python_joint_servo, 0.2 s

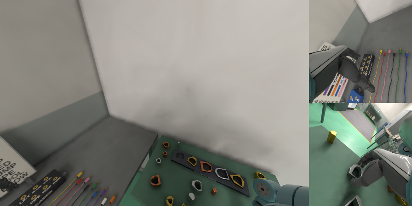R joints -57 40 25 107 75 -89 -141, 9 -422 22, 0 0 -100, -59 81 0, 51, tips 15 13 125, 23 79 125, 6 79 125. L joints 110 82 -122 129 50 -55 61, 409 341 257, 0 0 -100, -100 0 0, 96, tips 15 12 123, 21 -106 124, 4 -106 125. Torso joints 469. Base. Head -25 30. Camera 108 -38 691, 79 -36 -50, -42 -91 0
right.servo_j([-0.987, 0.693, 0.433, 1.865, 1.305, -1.548, -2.468])
right.gripper.move(0.051)
right.move_thumb(0.015, 0.013, 0.125)
right.move_index(0.023, 0.079, 0.125)
right.move_middle(0.006, 0.079, 0.125)
left.servo_j([1.924, 1.434, -2.132, 2.257, 0.880, -0.963, 1.061])
left.gripper.move(0.096)
left.move_thumb(0.015, 0.012, 0.123)
left.move_index(0.021, -0.106, 0.124)
left.move_middle(0.004, -0.106, 0.125)
torso.move(0.469)
base.move(0.000, 0.000, 0.000)
head.move(-0.435, 0.523)

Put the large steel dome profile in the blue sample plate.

right.servo_j([-0.984, 0.692, 0.430, 1.864, 1.302, -1.546, -2.468])
right.gripper.move(0.043)
right.move_thumb(0.015, 0.017, 0.125)
right.move_index(0.023, 0.074, 0.125)
right.move_middle(0.006, 0.074, 0.125)
head.move(-0.433, 0.525)
